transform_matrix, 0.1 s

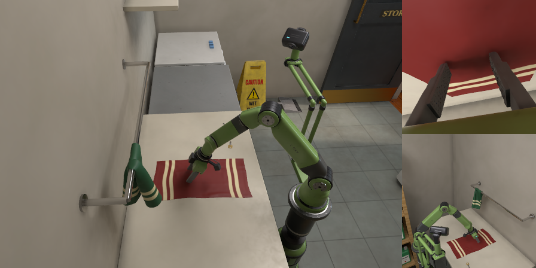R 484 -177 16, 42 -4 -90, 9 100 -1, 60. Camera 479 595 984, -5 -73 -68, -100 6 0
matrix: -0.901 0.087 0.425 0.484 0.077 0.996 -0.042 -0.177 -0.427 -0.005 -0.904 0.016; gripper: 0.060

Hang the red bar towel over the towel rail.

matrix: -0.902 0.086 0.424 0.484 0.076 0.996 -0.042 -0.177 -0.426 -0.006 -0.905 0.010
